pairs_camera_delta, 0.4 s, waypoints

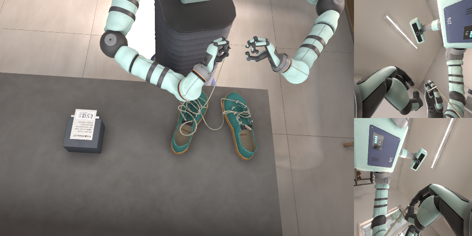R 176 -237 921, 87 -35 35, -6 -77 -63, 0, tips 15 32 91, 17 42 92, 5 38 55. L 220 -218 899, -99 6 9, 11 64 76, 7, tips 15 -26 90, 15 -54 92, 6 -37 62. Base. Camera 1014, 6 -39 -92

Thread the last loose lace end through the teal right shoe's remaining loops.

R: position x=-1 y=+0 z=+0 rotation rx=-0.1 ry=-0.1 rz=+0.0 grip=+1 thumb thumb_x=+1 thumb_y=+3 thumb_z=-2 index index_x=+0 index_y=-2 index_z=-1 middle middle_x=+0 middle_y=+0 middle_z=+2 | L: position x=-28 y=-1 z=+1 rotation rx=-10.9 ry=+2.1 rz=+11.3 grip=-1 middle middle_x=-1 middle_y=+0 middle_z=+0 | base forward=+0 left=+0 turn_left=+0.0
